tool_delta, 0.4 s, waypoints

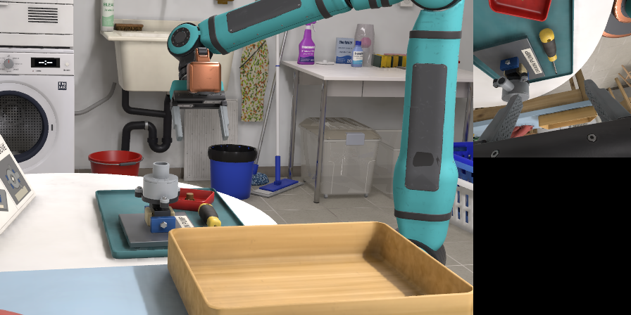R -58 323 1635, 17 77 -62, 97 0 26, 88. Camera 1217, 1 22 98, 100 -5 0

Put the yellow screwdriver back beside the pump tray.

R497500496500499500500
